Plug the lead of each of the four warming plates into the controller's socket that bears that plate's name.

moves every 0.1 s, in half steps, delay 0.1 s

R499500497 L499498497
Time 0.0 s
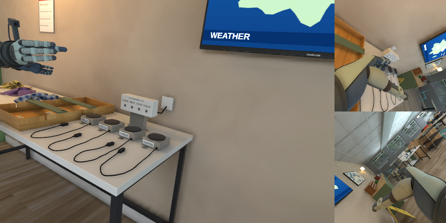C513 R430497373596487525525500403080t513490603i518589604m503590605r489590602e345456386 L345518487579485440439465429080t513510603i518411604m503411605r489410602e228494478

B501498500
B504491498
B508482496
B512473495
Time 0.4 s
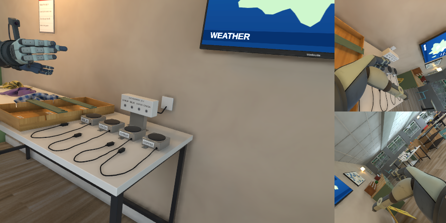C513 R431496373596487525525500403080t513490603i518589604m503590605r489590602e346456385 L346517487579484440439465429080t513510603i518411604m503411605r489410602e229494478

B516465493
B519458492
B522451491
B524446490
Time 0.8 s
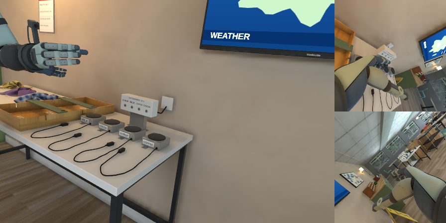C513 R450497365597487522523500403080t513490603i518589604m503590605r489590602e362456380 L368518481577485438438464430080t513510603i518411604m503411605r489410602e247494476

B525442488
B526440488
B528437488
B528436488
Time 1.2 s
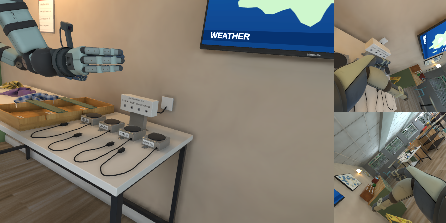C513 R477497353597487519519500402080t513490603i518589604m503590605r489590602e389456371 L398517471575485436435465433080t513510603i518411604m503411605r489410602e277494470

B528437487
B526440488
B525443489
B523448490
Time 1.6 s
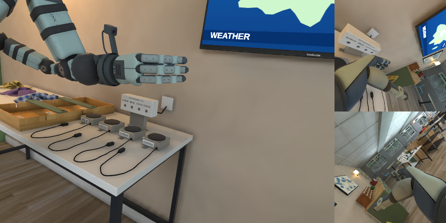C513 R509498337598487515515500401080t513490603i518589604m503590605r489590602e424456358 L435518459572485433432464435080t513510603i518411604m503411605r489410602e317494462

B521454491
B518459492
B515466493
B511475495
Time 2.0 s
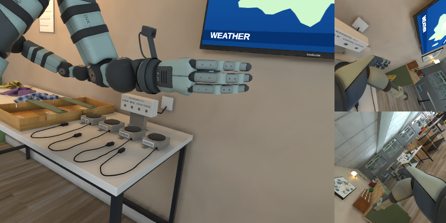C513 R525497328598487513513500401080t513490603i518589604m503590605r489590602e440456352 L455518451571485431431464437080t513510603i518411604m503411605r489410602e335494458

B507484497
B503493499
hold
hold
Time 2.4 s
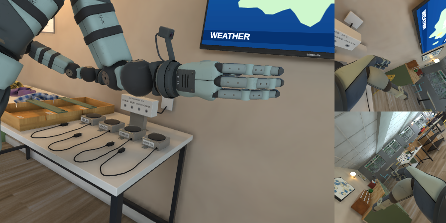C513 R532497324598487512512500401080t513490603i518589604m503590605r489590602e448456348 L462517448570485431431465437080t513510603i518411604m503411605r489410602e344494455

hold
hold
hold
hold
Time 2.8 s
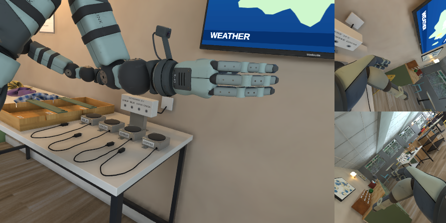C513 R531497325598487512512500401080t513490603i518589604m503590605r489590602e448456348 L461518449570485431431465437080t513510603i518411604m503411605r489410602e344494455

hold
hold
hold
hold
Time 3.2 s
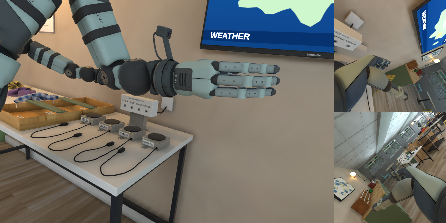C513 R531497325598487512512500401080t513490603i518589604m503590605r489590602e448456348 L461517449570485431431465437080t513510603i518411604m503411605r489410602e344494455

hold
Li501500500r500513501
Li502500500m501500500r500537494
Lm502500500r502552471
Lr502540456
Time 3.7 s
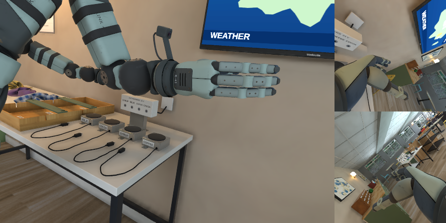C513 R531497325598487512512500401080t513490603i518589604m503590605r489590602e448456348 L461517449570485431431465437080t513510603i519411604m504411605r489437600e344494455

hold
hold
Lr500501494
Lt500499500i500504501m500501500r500500496
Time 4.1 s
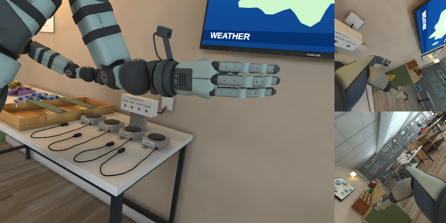C513 R531497325598487512512500401080t513490603i518589604m503590605r489590602e448456348 L461517449570485431431465437080t513511603i520411604m505411605r491467559e344494455

L493500501506502502500t500496501i500507501m500504500
L485500509513502505500t500493501i500510501m500508500
L478500517523502507500t500491501i500510500m500510500
L471502523528504510500t500489500i500510500m500511500
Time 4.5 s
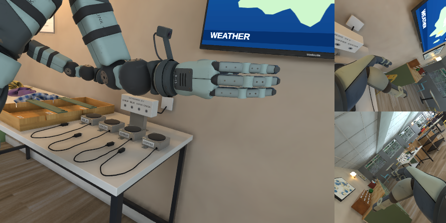C513 R531497325598487512512500401080t513490603i518589604m503590605r489590602e448456348 L459518450570491429431467436074t513505604i520420606m505417605r491467556e342493455

L468502526532506511500t500489500i500510500m500511500
L467502527535506515500t500489500i500510500m500511500
L467502527535506515500t500489500i500510500m500511500
L466504525536506513500t500490500i500504500m500505500
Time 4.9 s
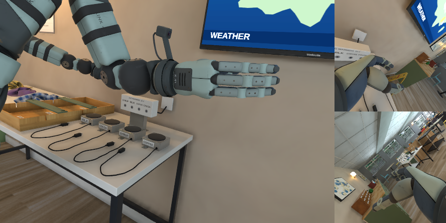C513 R531497325598487512512500401080t513490603i518589604m503590605r489590602e448456348 L452520456567515427431476432047t513492605i520433606m505430605r491467556e338489452

L466504525534506512500t500496500i500503500m500505500
L468502526535506515500t500497500m500504500
L468504526535506515500t500495499i500505499m500504499
L468504524536506513500t500501500i500501500m500501500
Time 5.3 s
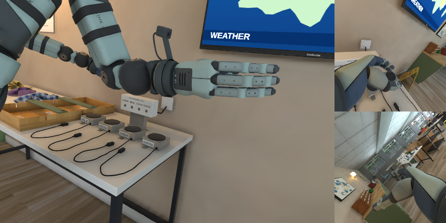C513 R531497325598487512512500401080t513490603i518589604m503590605r489590602e448456348 L445521462560540431429487430034t513485605i520438606m505437605r491467556e334483449

L466504525536506513500t500499500
L466504525535506515500t500501500
L468504524533506514500
L468504524536506513500
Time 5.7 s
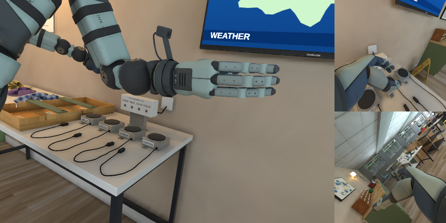C513 R531497325598487512512500401080t513490603i518589604m503590605r489590602e448456348 L436524470551565444427499432033t513484604i520438606m505437605r491467556e332476444

L468504524536506513500
L467504521535506515500
L467506523535506515500
L469506522536506513500
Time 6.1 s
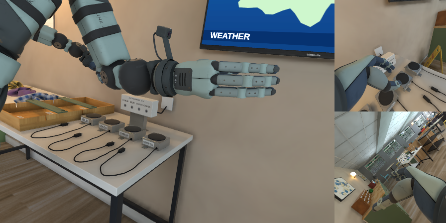C513 R531497325598487512512500401080t513490603i518589604m503590605r489590602e448456348 L429526476541583461423508436033t513484604i520438606m505437605r491467556e332470439

L467506523536506513500
L467504523533506514500
L467506521533506514500
L469508522536506513500
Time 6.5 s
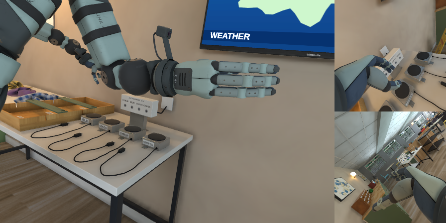C513 R531497325598487512512500401080t513490603i518589604m503590605r489590602e448456348 L422527481532593479420515442033t513484604i520438606m505437605r491467556e331467436

L469506522536506513500
L467506523536504513500
L467508523535504515500
L467508521533506514500
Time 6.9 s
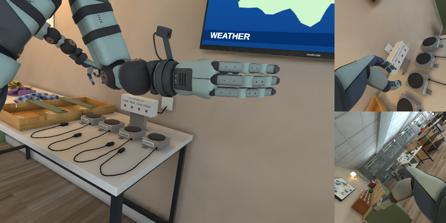C513 R531497325598487512512500401080t513490603i518589604m503590605r489590602e448456348 L414529487522598504416521450033t513484604i520438606m505437605r491467556e331463432

L471508518530506512500
L475506518527504509500
L482504512521504507500
L486502507515502506500
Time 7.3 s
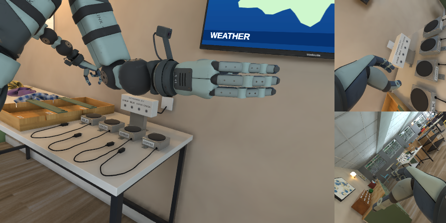C513 R531497325598487512512500401080t513490603i518589604m503590605r489590602e448456348 L408531493513596525412523459033t513484604i520438606m505437605r491467556e331461429

hold
L498498499502500501500
hold
hold
hold
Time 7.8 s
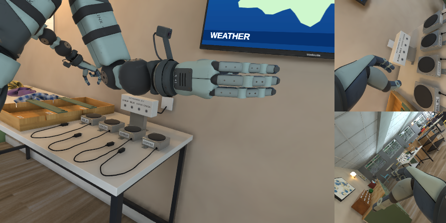C513 R531497325598487512512500401080t513490603i518589604m503590605r489590602e448456348 L407531494512595528411523460033t513484604i520438606m505437605r491467556e331460428

hold
L500498496e508496497
L500496494e513492495
Le510492496
L500498496
hold
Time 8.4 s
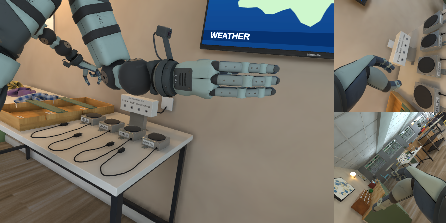C513 R531497325598487512512500401080t513490603i518589604m503590605r489590602e448456348 L407531493512595528411523460033t513484604i520438606m505437605r491467556e332459427

hold
L505504489502504501500
L511512479504510502500
L521524465505518504500
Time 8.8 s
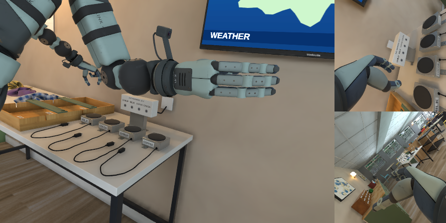C513 R531497325598487512512500401080t513490603i518589604m503590605r489590602e448456348 L408532492512595529410523462033t513484604i520438606m505437605r491467556e332459427

L531534452507524505500
L537542442507528505500
L543548433506532507500
L544550432508534508500
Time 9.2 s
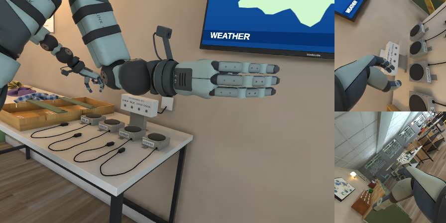C513 R531497325598487512512500401080t513490603i518589604m503590605r489590602e448456348 L415540482514594530404520480033t513484604i520438606m505437605r491467556e335460429

L544550432508534506500
L544552432508534506500
L544550432508534508500
L543550433508534508500
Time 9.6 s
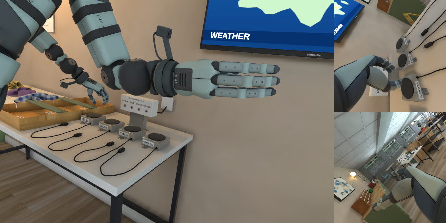C513 R531497325598487512512500401080t513490603i518589604m503590605r489590602e448456348 L425552468517593532401515506033t513484604i520438606m505437605r491467556e344462434

L543550433508534506500
L542552435508536506500
L541552439506534507500
L540552441506534507500
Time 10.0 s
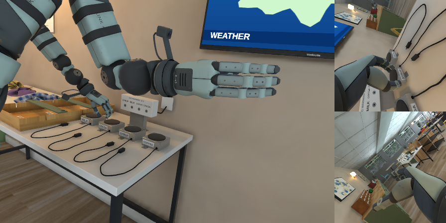C513 R531497325598487512512500401080t513490603i518589604m503590605r489590602e448456348 L436565453520593532407508535033t513484604i520438606m505437605r491467556e361466438

L536552444508534506500
L529548451508530506500
L522540462507524505500
L517528470503518503500
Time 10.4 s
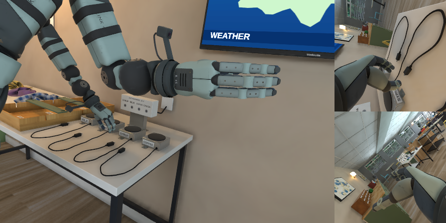C513 R531497325598487512512500401080t513490603i518589604m503590605r489590602e448456348 L442574444523592532416502554033t513484604i520438606m505437605r491467556e371471440

L510518480501512503500
L504508491502506501500
hold
hold
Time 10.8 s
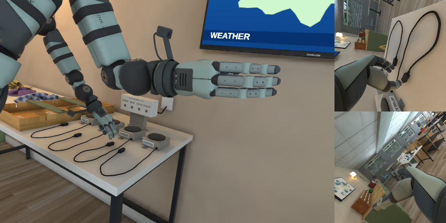C513 R531497325598487512512500401080t513490603i518589604m503590605r489590602e448456348 L445578440524592532420500560033t513484604i520438606m505437605r491467556e377474440

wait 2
L497498501
hold
L497498501
hold
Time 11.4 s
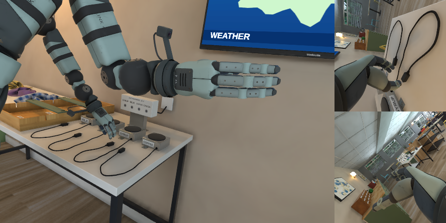C513 R531497325598487512512500401080t513490603i518589604m503590605r489590602e448456348 L444578440524592532420500560033t513484604i520438606m505437605r491467556e376474440

hold
hold
L504510502t500497500i500504500m500504500
L507522503t500495500m500505500
L508534506t500498500i500501500m500502500
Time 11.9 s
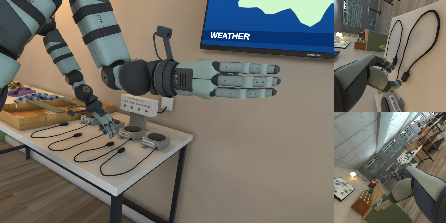C513 R531497325598487512512500401080t513490603i518589604m503590605r489590602e448456348 L445578441524592532420500560032t513483604i520439606m505438605r491467556e377474440

L507538505497500501500t500490498i500505498m500504498r500499499e514538519
L505536504t500500501i500501500m500501500r500499500
L501528503t500498500i500502500m500502500
L500518500t501490498i499506499m500506499r500500498
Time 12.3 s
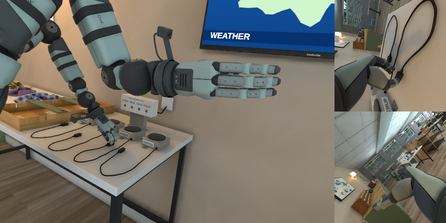C513 R531497325598487512512500401080t513490603i518589604m503590605r489590602e448456348 L446586442523592530420500560020t513476604i520444605m505443604r491466555e380481443

L500512500t500501500i500499500m500499500r500501500
Lm500498501
Lt499507501i501495501r500500501
Lt500503501i501494502
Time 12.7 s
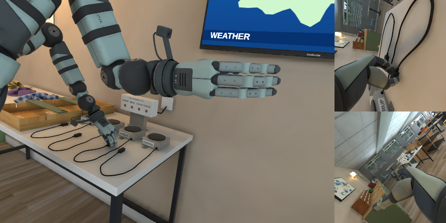C513 R531497325598487512512500401080t513490603i518589604m503590605r489590602e448456348 L447589442524592531420501560020t513477604i519446604m505443605r491467555e381484444

hold
Lt500498500i501497502m500502500
Lt500494500i501501501m500506500
L498504499t500494500i501503501
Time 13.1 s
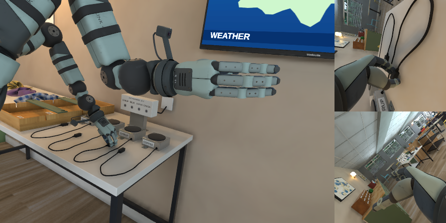C513 R531497325598487512512500401080t513490603i518589604m503590605r489590602e448456348 L447589442524592530420501560020t513478605i519446605m505444606r491466555e381484444

Lt500495500i501504501m500506500
Lt500495500i500505500m500506500
Lt500498499i500501499m500502499
Lt501489496i499505498m500504497r500500499
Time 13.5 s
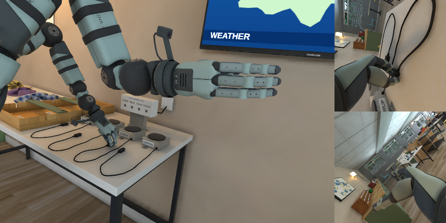C513 R531497325598487512512500401080t513490603i518589604m503590605r489590602e448456348 L447588442524592530420501560012t513474605i520450606m505450606r491466555e381484444

Lt502479492i499509496m500508495r500500497
L495502502t503474489i498513495m499512494
L494492508502498501500t502476490
L494476515r500500498
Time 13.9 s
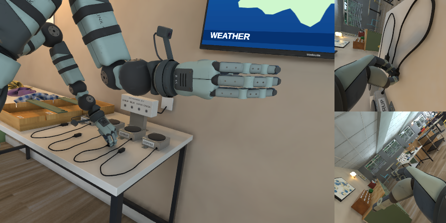C513 R531497325598487512512500401080t513490603i518589604m503590605r489590602e448456348 L447588442524592530420501560009t513472604i520450605m505450605r491466553e381484444

L496450524t502479492i498511496m500510495r500500498
L495434533502498501500t502483494i499509497m500508497r500500498
L492424544502496501500r500500498
L488424554500494500500r500499498
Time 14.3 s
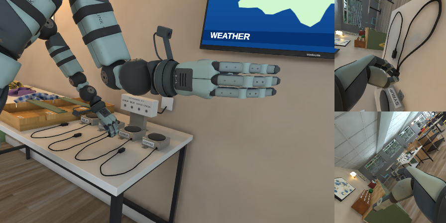C513 R531497325598487512512500401080t513490603i518589604m503590605r489590602e448456348 L446575450523592532419500558010t513472604i520450605m505450605r491466550e374475441

L485432567500494500500t501483494r500499498
L480442578500494500500
L477456586500494500500
L474470589500494500500r500499499
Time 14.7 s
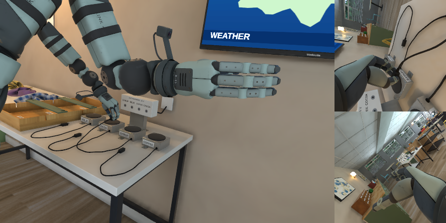C513 R531497325598487512512500401080t513490603i518589604m503590605r489590602e448456348 L442564464522592533417500555010t513472604i520450605m505450605r491465548e367471441

L473478595502494501500
L478482595502494501500
L487488594500494500500
L498492592500494500500t502482493i498510497m500509496
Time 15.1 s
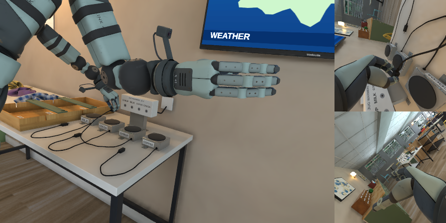C513 R531497325598487512512500401080t513490603i518589604m503590605r489590602e448456348 L437559485520592534414500551010t513472604i520450605m505450605r491464547e363475445

L508496579
L514500566t502479492i498511496m500510495
L516502546t503477490i498512495m499511494
L514502530t503476490i497513495m499512494
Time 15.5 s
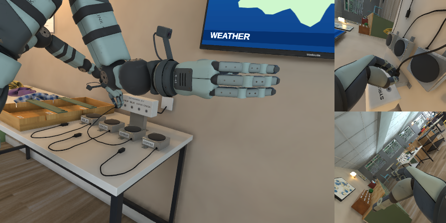C513 R531497325598487512512500401080t513490603i518589604m503590605r489590602e448456348 L439559502519592534413499550009t513472604i520450605m506450605r491464547e366485450

L508498512t502479492i498511496m499510496r500499499
Lt502483494i498509497m499508497
hold
Lm499508496
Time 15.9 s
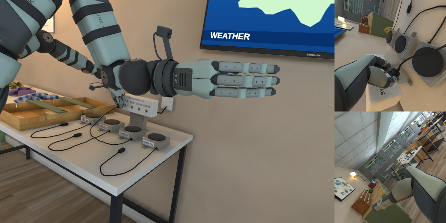C513 R531497325598487512512500401080t513490603i518589604m503590605r489590602e448456348 L440560505519592534413500550010t513472604i520450605m505450605r491463547e368490452

hold
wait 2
L500498496
hold
L500498496
